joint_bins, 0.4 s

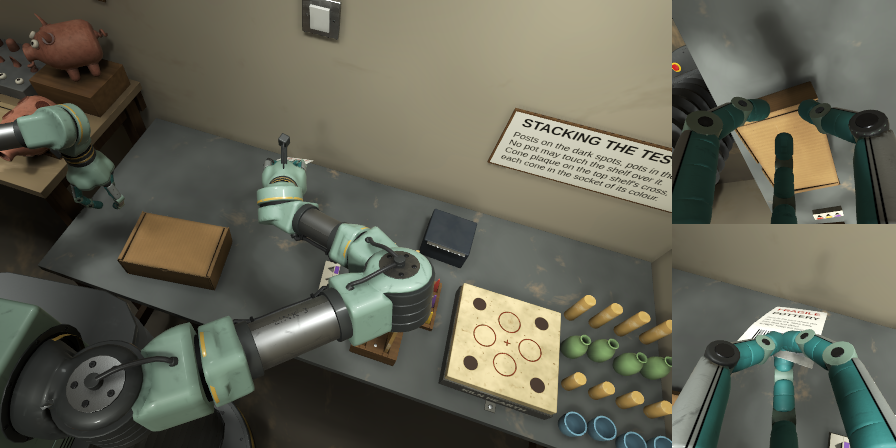R joints 89 61 -110 118 33 -52 -144, 602 -272 267, 82 17 -55, -10 -90 -43, 0, tips 0 -8 146, 6 2 146, -7 4 147. L joints 69 31 -77 100 111 -116 -65, 494 135 168, 0 0 -100, 98 18 0, 29, tips 0 23 147, 20 -11 147, -19 -11 146. Torso joints 437. Base. Camera -21 -453 1034, 54 5 -84, 18 -98 6

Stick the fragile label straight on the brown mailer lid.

103 114 136 157 114 95 167 0 128 128 128 128 128 128 128 128 128 132 123 123 123 128 133 158 54 128 128 128 128 128 128 128 128 128 128 128 128 128
